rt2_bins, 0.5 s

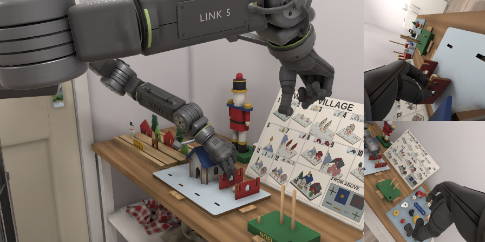R 501 -401 1117, 0 0 -100, 83 56 0, 24, tips 13 14 91, 14 65 91, 5 36 62, -9 34 55, -18 33 50. L 540 60 822, 44 10 -89, -34 94 -6, 0, tips 13 -33 104, 21 -45 105, 8 -46 104, -9 -36 47, -18 -35 43. Base. Camera 203 -954 1280, 19 94 -27, 98 -21 -4

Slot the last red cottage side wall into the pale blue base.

0 128 128 128 128 128 128 177 128 128 128 128 128 128 128 128 128 128 128 128 128 128 128 128 128 124 128 128 128 255 126 141 135 128 121 131 129 122 132 128 128 128 128 128 128 128 128 128
